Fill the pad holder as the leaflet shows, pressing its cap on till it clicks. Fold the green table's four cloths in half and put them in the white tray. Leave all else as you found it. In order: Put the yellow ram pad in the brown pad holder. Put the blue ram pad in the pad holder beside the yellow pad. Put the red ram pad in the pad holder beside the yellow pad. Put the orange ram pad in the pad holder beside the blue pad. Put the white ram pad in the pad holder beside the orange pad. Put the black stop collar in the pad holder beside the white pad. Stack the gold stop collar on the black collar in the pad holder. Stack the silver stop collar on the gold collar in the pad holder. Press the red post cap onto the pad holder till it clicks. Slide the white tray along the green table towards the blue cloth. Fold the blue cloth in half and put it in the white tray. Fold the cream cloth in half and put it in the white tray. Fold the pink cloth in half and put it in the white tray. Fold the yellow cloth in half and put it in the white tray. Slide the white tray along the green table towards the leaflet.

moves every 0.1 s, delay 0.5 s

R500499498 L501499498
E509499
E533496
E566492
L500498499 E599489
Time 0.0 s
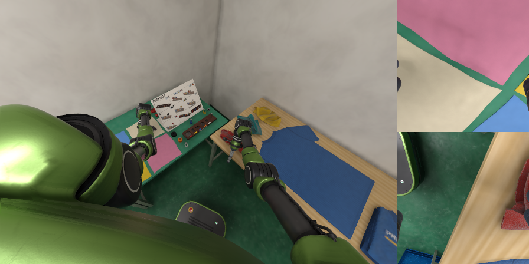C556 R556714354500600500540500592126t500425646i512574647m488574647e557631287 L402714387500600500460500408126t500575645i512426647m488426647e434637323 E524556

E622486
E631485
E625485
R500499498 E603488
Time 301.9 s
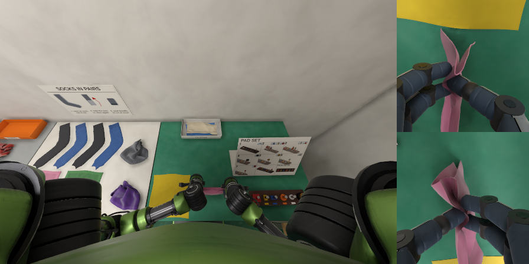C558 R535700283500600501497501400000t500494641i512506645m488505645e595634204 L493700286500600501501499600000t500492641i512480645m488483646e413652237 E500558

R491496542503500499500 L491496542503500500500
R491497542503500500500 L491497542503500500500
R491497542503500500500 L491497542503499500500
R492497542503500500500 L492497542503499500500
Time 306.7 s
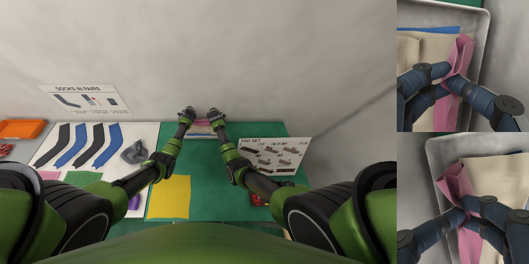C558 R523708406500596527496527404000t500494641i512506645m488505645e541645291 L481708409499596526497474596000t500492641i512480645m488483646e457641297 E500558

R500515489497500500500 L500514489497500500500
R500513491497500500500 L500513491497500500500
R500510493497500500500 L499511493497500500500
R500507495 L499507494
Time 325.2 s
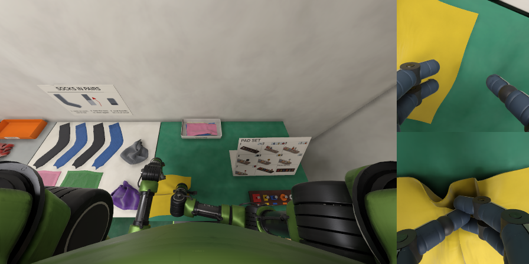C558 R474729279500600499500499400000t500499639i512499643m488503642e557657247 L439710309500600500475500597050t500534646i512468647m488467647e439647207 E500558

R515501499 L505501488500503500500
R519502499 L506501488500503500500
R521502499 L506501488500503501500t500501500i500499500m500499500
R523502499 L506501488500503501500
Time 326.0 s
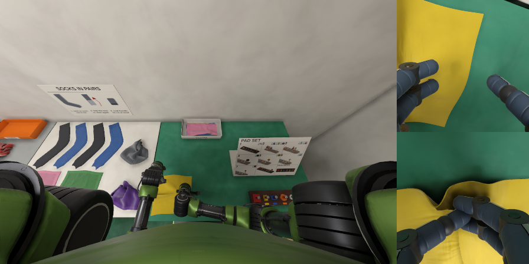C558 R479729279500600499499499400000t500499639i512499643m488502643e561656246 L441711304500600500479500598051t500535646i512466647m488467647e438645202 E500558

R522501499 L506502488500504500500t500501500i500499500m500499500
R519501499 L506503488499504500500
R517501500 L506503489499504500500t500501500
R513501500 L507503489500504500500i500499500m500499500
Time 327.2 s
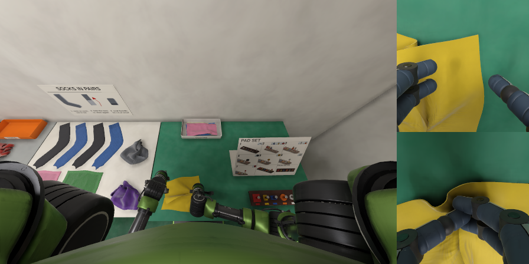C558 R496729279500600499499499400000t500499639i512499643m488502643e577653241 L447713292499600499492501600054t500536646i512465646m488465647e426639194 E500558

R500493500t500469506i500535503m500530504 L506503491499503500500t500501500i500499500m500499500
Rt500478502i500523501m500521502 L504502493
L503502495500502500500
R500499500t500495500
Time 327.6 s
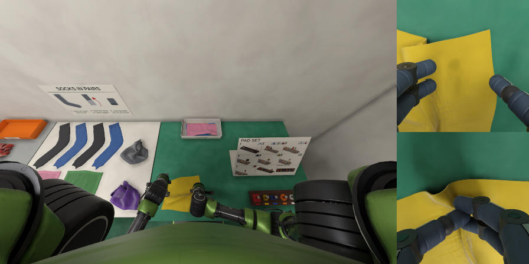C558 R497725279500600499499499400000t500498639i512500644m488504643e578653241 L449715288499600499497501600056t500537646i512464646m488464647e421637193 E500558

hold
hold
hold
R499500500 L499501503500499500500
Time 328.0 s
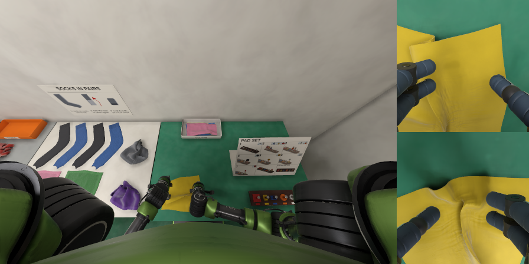C558 R497722279500600499499499400052t500465645i512534647m488534647e579653240 L451716285499600498500502600057t500538645i512464646m488464647e415636194 E500558

R498501500 L498502506501497500500
R497501500500499501500 L496504511502495500500
R495501500499498501500 L494506516503493500500
R493502499499498500500 L492507521504491500500
R492503499499498500500 L491508524504489501500
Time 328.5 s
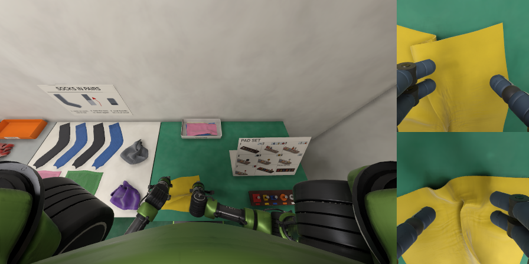C558 R496722279500600499499499400057t500462645i512536647m488537647e579653241 L451716284500600499501501600057t500538645i512463646m488464647e414635194 E500558

R493504499499498500500 L490509524505488501500
R494505500 L490511524505489501500
R495506500 L492513520504491500500
R497506500 L494514516503494500500
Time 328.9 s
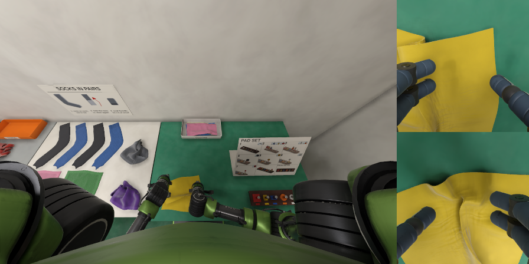C558 R495723279500600499501499400057t500462645i512536647m488537647e578653241 L450718289500600501494499600057t500538645i512463646m488464647e418637195 E500558

R499505500 L497513509
R500504500 L498511504
R500506500 L500508501
R500508499 L500506500
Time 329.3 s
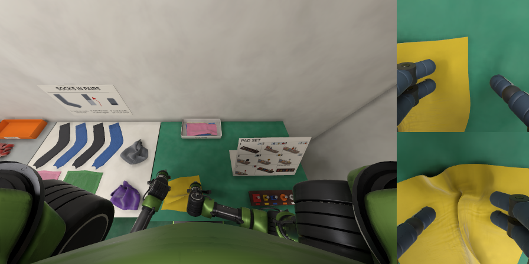C558 R493724279500600498502498400057t500462645i512536647m488537647e576654241 L446721296499600506482494598057t500538645i512463646m488464647e425641198 E500558

R501509499 L500505500
R501507500 L500504500
R500505500
hold
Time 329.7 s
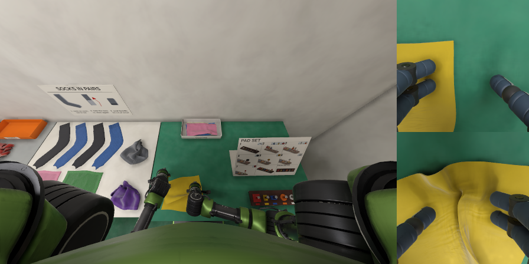C558 R492726279500600498503498400057t500462645i512536647m488537647e574654242 L445726301498600508476492597057t500538645i512463646m488464647e428643201 E500558

Lm500499500
L500501500
hold
Rt500504501i500496500m500496500
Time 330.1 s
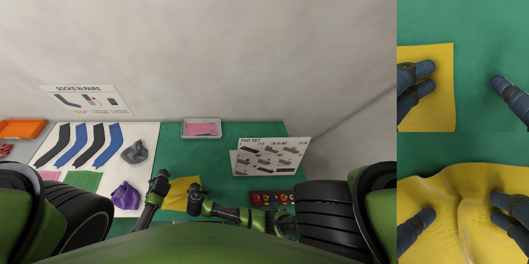C558 R492729279500600498502498400057t500463645i512536647m488537647e574654242 L445728301498600508477491597057t500538645i512463646m488464647e428644202 E500558

Rt500505501i500495500m500495500 Li500499501
Ri500495500 Lm500498500
R501504499499499500500t500501500i500495500m500494500
Ri500495500m500494500
Ri500495500 Li500498500
Rt500501500i500495500m500494500
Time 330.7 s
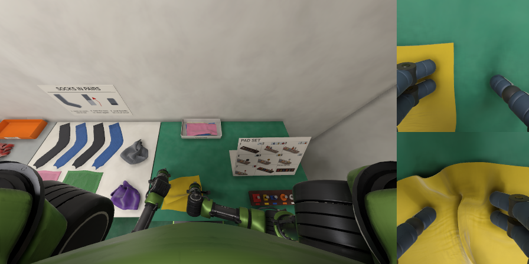C558 R492729279500600499502499400055t500463645i512535647m488536647e574654242 L445728301498600508477492597057t500538645i512464646m488464646e428644202 E500558

Rt500501500i500494500m500494499
Rt500501500i500494500m500494499
Ri500494499m500499499
Ri500498499m500499500 Li500498501
Rt500512498i500490497m500492498
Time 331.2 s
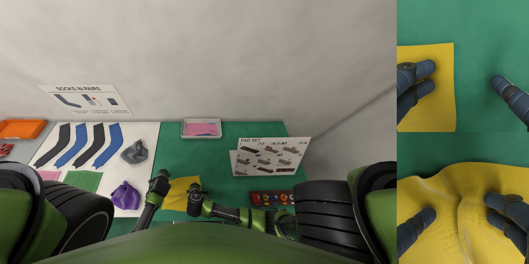C558 R492728279499600499503499400051t500463645i512529647m488533647e574654242 L445728301498600508477492597058t500538645i512464647m488463646e428644202 E500558

Rt500523495i500483495m500483496
Rt500532490i500478492m500477493 Lm500500501
Rt500528490i500481493m500480493
Rt500518493i500484495m500484495 Lm500501500
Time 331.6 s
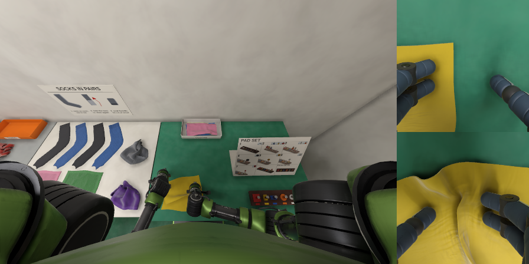C558 R492729279500600498503498400048t500462645i512527647m488528646e574654242 L445728301498600508477492597058t500538645i512463646m488463646e428644202 E500558

R500499500t500510497i500488497m500489497 Li500498500
Rt500511497i500487497m500489497
Rt500512496i500487496m500489497
Rt500514494i500486494m500488495
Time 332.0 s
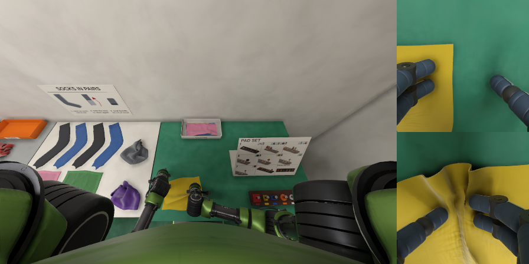C558 R492729279500600498503498400013t500482641i512511642m488514643e574654242 L445728301498600508477492597058t500538645i512463647m488462647e428644202 E500558

Ri500485493m500487494
Rt500515493i500484493m500487494
hold
Rt500516493m500487494 L501501501i500497501
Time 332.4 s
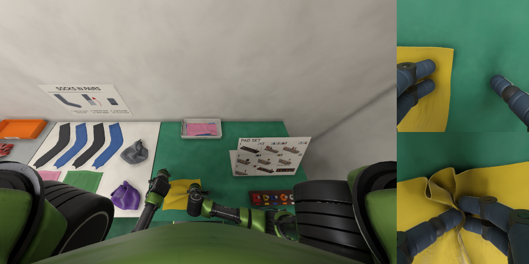C558 R492729279500600498503498400000t500491639i512504642m488505642e574654242 L445728301498600508477492597058t500538645i512463647m488463647e428644202 E500558

Rt500516492i500483492m500487494 L502501504500501501500
Rt500517492m500486494 L504501508500502501500
Rm500486493 L506501512500503500500m500501500
Rm500486493 L508501516501504499500
Rt500518491i500482491 L509501519501505499500i500502500
L511502520501505500500i500505500m500499500
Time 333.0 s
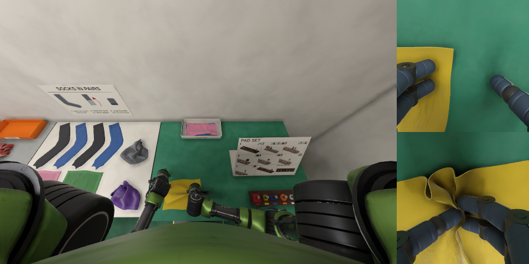C558 R492729279500600498503498400000t500491640i512504644m488504643e574654242 L445728301498600508477492597058t500538645i512463647m488463647e428644202 E500558

L511502520501505500500i500508500m500499500
L512502520501505500500i500510500
L512501520501505499500i500512499
L513502519501505499500i500513499m500501500
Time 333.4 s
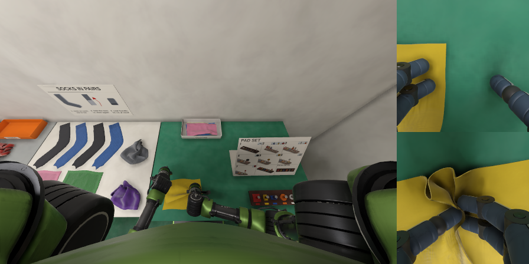C558 R492729279500600498503498400000t500490641i512503644m488503643e574654242 L447728305498600508481492598061t500538645i512456647m488463647e429646205 E500558

L513501519501505500500i500512499
L514501516501505500500i500506500
L513501514501504500500i500498500m500505500
L510501510501503499500i500495501
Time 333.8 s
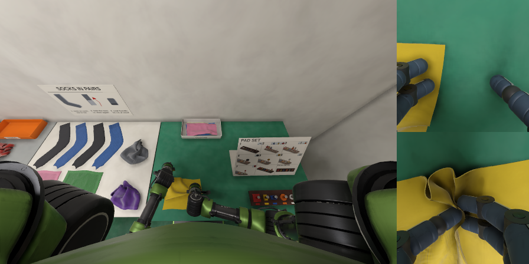C558 R492729279500600498503498400000t500490641i512503644m488503643e574654242 L451728312498600507488492599062t500538645i512456647m488462647e430648211 E500558

L507500508501502499500m500506500
L504497505i500497500m500506500
L501493502i500498500m500506500
Rm500486493 L499487497500499500500
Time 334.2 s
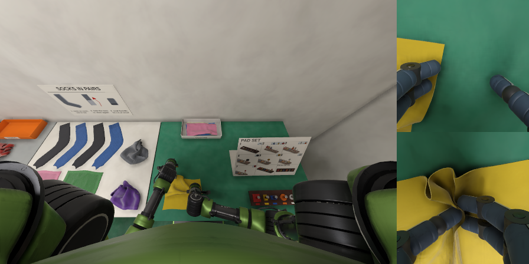C558 R492729279500600498503498400000t500490641i512503644m488503643e574654242 L455728317499600508493492599057t500538645i512469646m488460646e431651217 E500558

L496483491499498500500m500499500
L495482483497498500500
L495484478496499500500m500497500
L497489482496500500500
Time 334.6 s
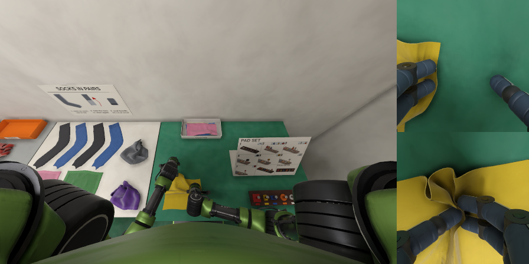C558 R492729279500600498503498400000t500490641i512503644m488503643e574654242 L458727320500600508497492600057t500538645i512464647m488464646e431652219 E500558

L498495490
hold
hold
hold
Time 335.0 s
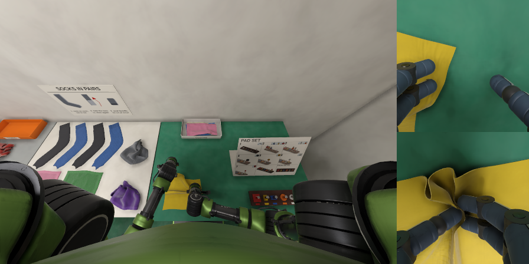C558 R492729279500600498503498400000t500490641i512503644m488503644e574654242 L456721316500600506495494600057t500538645i512463647m488465646e430651216 E500558

hold
hold
hold
L500500496500501500500t500498500i500501500m500501500
L499500491500502500500t500493499i500505499m500505499
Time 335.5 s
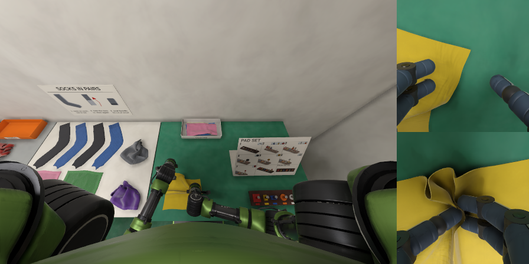C558 R492729279500600498503498400000t500490641i512503644m488503643e574654242 L456719313500600503495497600058t500538645i512463647m488463646e429649213 E500558

L499500483499504500500t500499500i500501500m500501500
L498499477499505500500t500492499i500507500m500507500
L498499471499507500500t500498501i500503501m500503501
L498500467498508500500t500496500i500503500m500503500
L498501465498508500500t500489497i500509498m500508498
L497503465498508500500t500497499i500503499m500503499
